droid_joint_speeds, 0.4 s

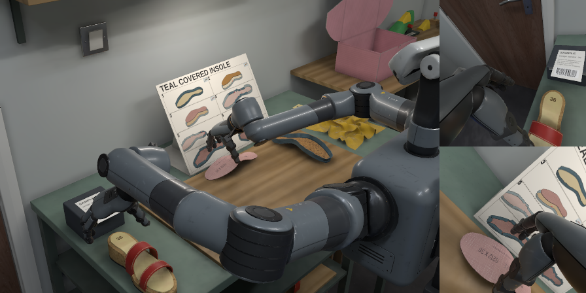R joints 75 42 -77 96 42 -80 70, 665 -58 77, 4 -22 -97, 100 2 3, 91, tips 17 -7 124, 28 100 125, 6 101 125, -17 100 121. L joints 68 119 -72 109 -90 56 -115, 498 444 169, 10 -25 -96, -68 -73 11, 96, tips 17 13 122, 29 -106 123, 6 -107 125, -18 -107 121. Torso joints 571. Base. Camera -291 918 887, 61 -61 -50, -70 -71 1

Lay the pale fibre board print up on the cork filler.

[-0.10, -0.01, -0.14, -0.01, -0.16, 0.13, 0.13, 0.18, 0.000, 0.024, 0.005, -0.001, -0.013, 0.003, 0.000, -0.009, 0.000, 0.000, -0.005, 0.000, 0.00, 0.00, 0.00, 0.00, 0.00, 0.00, 0.00, 0.00, 0.000, 0.000, 0.000, 0.000, 0.000, 0.000, 0.000, 0.000, 0.000, 0.000, 0.000, 0.000, -0.001, 0.000, 0.000, 0.000]
